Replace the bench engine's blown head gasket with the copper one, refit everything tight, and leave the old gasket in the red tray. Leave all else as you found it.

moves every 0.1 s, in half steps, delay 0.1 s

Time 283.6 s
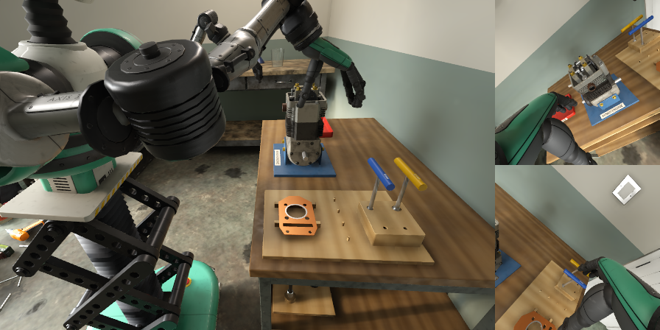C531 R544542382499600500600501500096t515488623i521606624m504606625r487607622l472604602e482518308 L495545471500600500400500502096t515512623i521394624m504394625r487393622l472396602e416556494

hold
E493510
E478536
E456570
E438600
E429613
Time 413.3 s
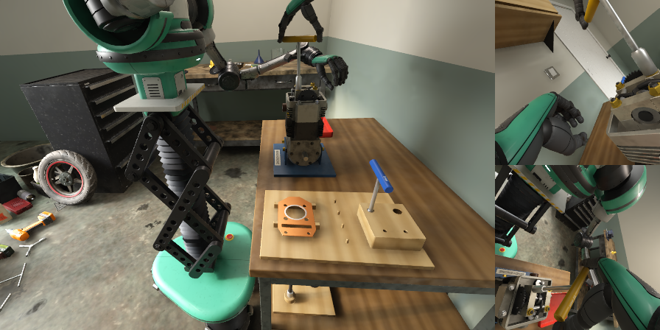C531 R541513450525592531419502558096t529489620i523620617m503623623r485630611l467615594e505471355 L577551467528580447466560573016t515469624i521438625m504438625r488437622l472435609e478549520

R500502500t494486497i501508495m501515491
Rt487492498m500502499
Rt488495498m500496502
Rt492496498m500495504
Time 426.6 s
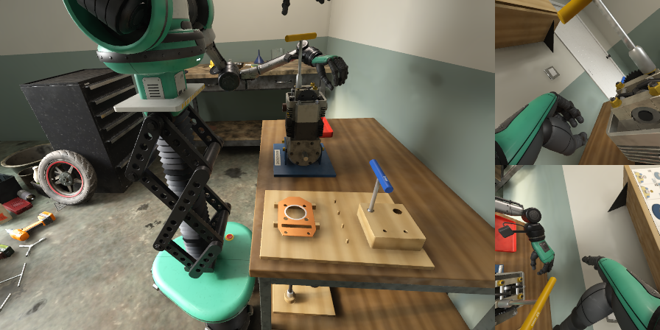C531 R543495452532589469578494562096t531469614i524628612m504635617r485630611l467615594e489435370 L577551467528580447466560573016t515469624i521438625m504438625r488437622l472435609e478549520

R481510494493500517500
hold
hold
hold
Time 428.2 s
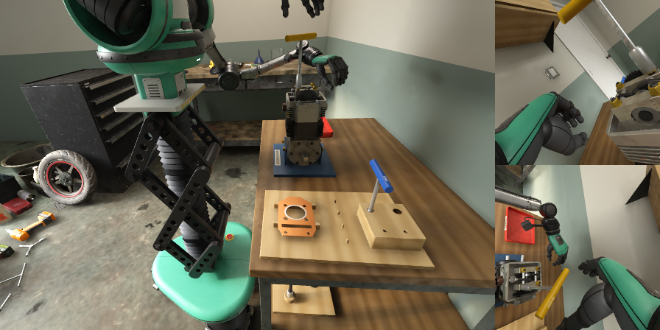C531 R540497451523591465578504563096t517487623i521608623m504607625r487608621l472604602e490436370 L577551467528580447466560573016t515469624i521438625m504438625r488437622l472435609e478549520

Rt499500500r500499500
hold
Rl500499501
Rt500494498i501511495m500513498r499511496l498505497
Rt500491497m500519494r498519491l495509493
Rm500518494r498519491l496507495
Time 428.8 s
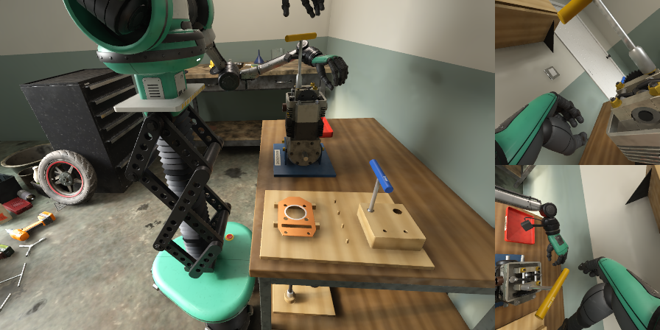C531 R540497451523591465578504563096t515483621i522613621m504618623r486617618l470609600e490436370 L577551467528580447466560573016t515469624i521438625m504438625r488437622l472435609e478549520

Rm500513495r498513493l497506495
Rm500508497r499506497l498505495
Rm500507498l498505495
hold
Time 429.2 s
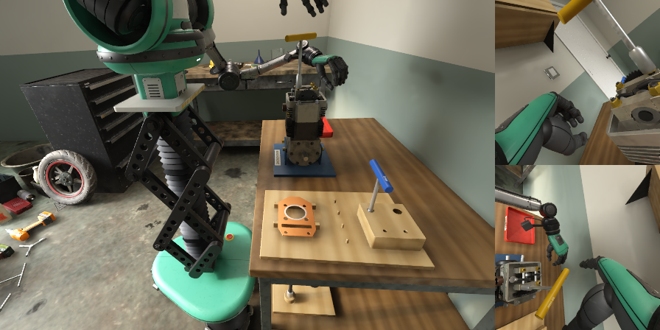C531 R540497451523591465578504563096t515479619i522615620m504634617r485630611l467613596e490436370 L577551467528580447466560573016t515469624i521438625m504438625r488437622l472435609e478549520

Rm500502499
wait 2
R498522502
R496544504l499503497
R495560507498498500500
R496560504
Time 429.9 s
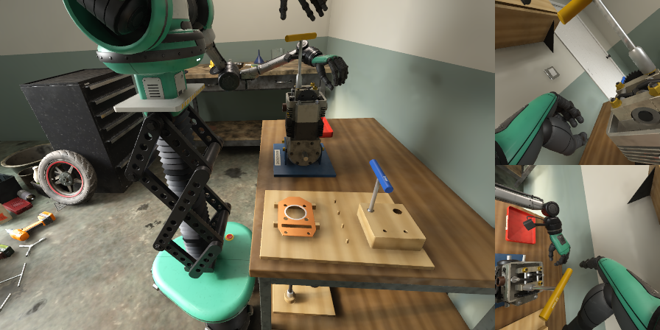C531 R539502451523591465578504563096t515479619i522615620m504635617r485630611l467613596e492438371 L576551467528580447466560573016t515469624i521438625m504438625r488437622l472435609e478549520

R500550498e511508507
R505536491e506506501
R503518494e502502500
hold
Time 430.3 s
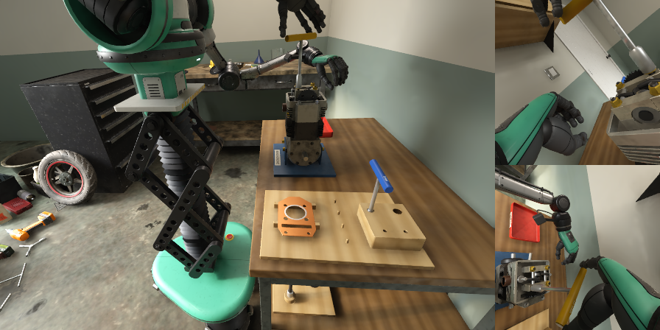C531 R539511451524590464577505563096t515479619i522616620m504635617r485630611l467613596e494439372 L577551468528580447466560573016t515469624i521438625m504438625r488437622l472435609e478549520

hold
hold
hold
Rt500503502m500490505
Rt500514505m500480509
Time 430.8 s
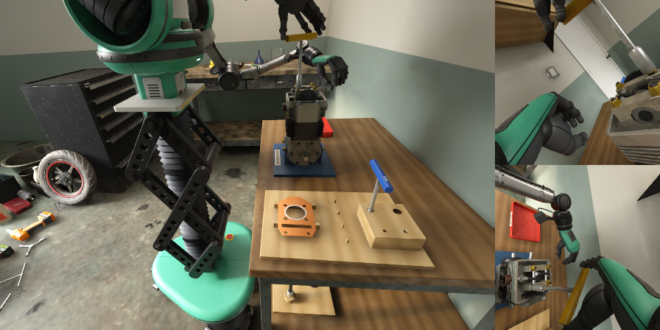C531 R539512451524590464577505563096t515479619i522616620m504634617r485630611l467614596e493439372 L577551468528580447466560573016t515469624i521438625m504438625r488437622l472435609e478549520

Rt500522504m500480508
Rt500521503m500484505
Rt499514501m500481505
Rt505510501m500478505
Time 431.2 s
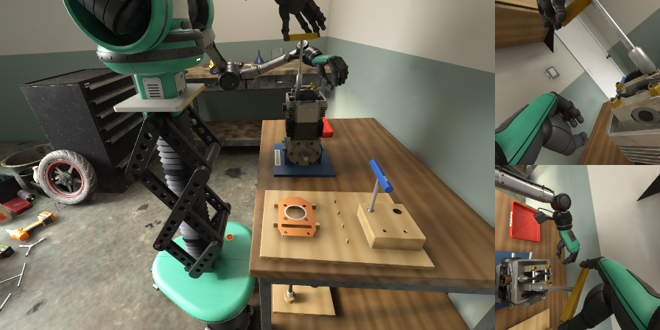C531 R539512450524590464577505563096t516491622i522616620m504621623r485630611l467614596e494439372 L577551467528580447466560573016t515469624i521438625m504438625r488437622l472435609e478549520

Rt506510501
Rt507511502m501481505
Rt505512502m502484504
Rt502512502m503486504
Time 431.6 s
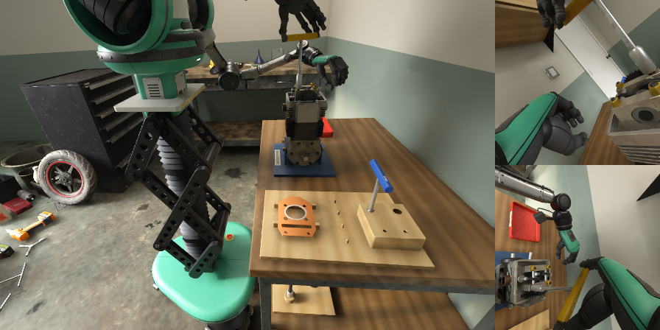C531 R540512451524590465577504563096t524489621i522616620m503617624r485630611l467614596e493439372 L577551468528580447466560573016t515469624i521438625m504438625r488437622l472435609e478549520

R500500500500500502500
hold
hold
R500500496502500502500
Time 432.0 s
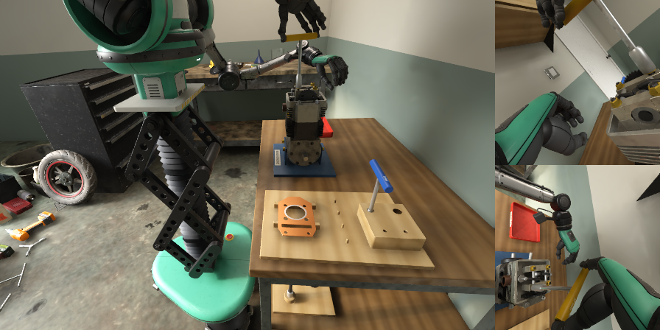C531 R540512451524591465577504563096t527490621i522616620m504617624r485630611l467614595e494439372 L577551467528580447466560573016t515469624i521438625m504438625r488437622l472435609e478549520

R501498494
R502496496
R500494498502500500500
R500488500
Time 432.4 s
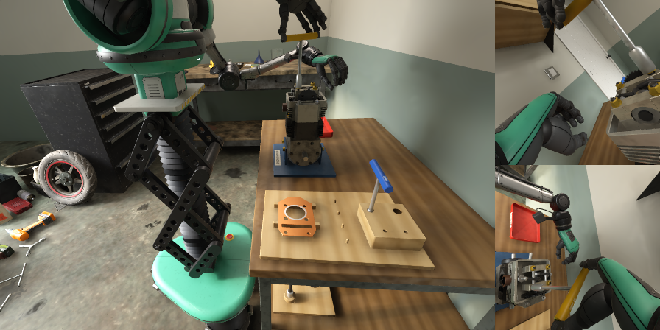C531 R540512450523591466577504563096t528490620i522616620m504617624r485630611l467614595e493439370 L577551467527580447466560573016t515469624i521438625m504438625r488437622l472435609e478549520

R500482500
R498476500
R500472500500498500500
R509478507500484500500
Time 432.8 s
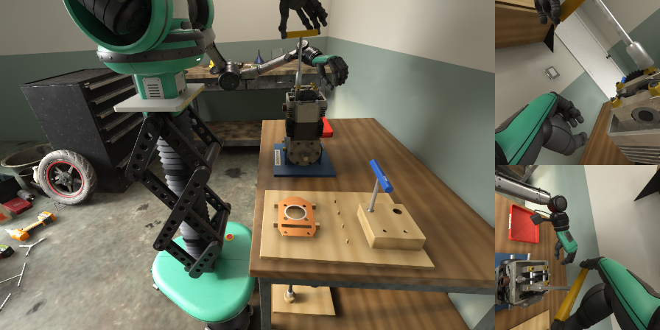C531 R540509450523591467577504563096t528489620i522616620m504617625r485630611l467614595e493439369 L577551467528580447466560573016t515469624i521438625m504438625r488437622l472435609e478549520

R519488512500468500500
R526496516500454500500e512524475
R530498517500448500500
R530496519500446500500
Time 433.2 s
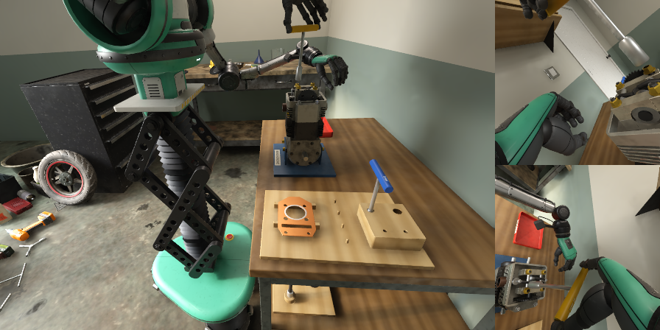C531 R544506453530591473560504580096t528489620i522616620m505617625r485630611l467614595e495443365 L577551467528580447466560573016t515469624i521438625m504438625r488437622l472435609e478549520

R530496519500446500500
R530496519500446498500
R532498519500446498500
R532498519502446500500
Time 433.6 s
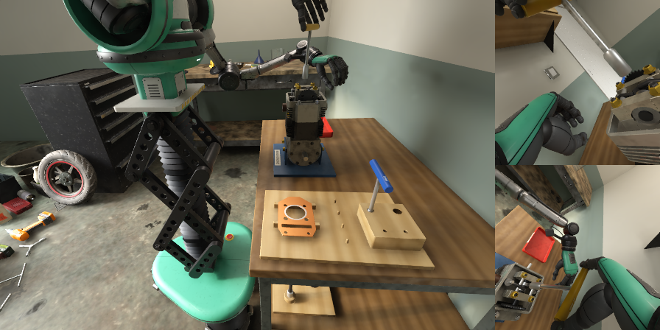C531 R549505457537591484532504595096t528489620i522616620m505617625r485630611l467614595e499450361 L577551467528580447466560573016t515469624i521438625m504438625r488437622l472435609e478549520

R530500517502450500500e526552500
R521512512500464500500
R511520507500480498500
R502518502
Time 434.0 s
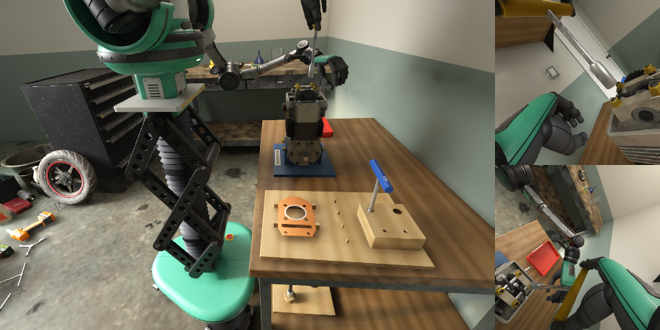C531 R556507461541591498498503600096t528489620i522616620m505617625r485630611l467615595e504461361 L577551467528580447466559573016t515469624i521438625m504438625r488437622l472435609e478549520

hold
R498498500500500500500
hold
hold
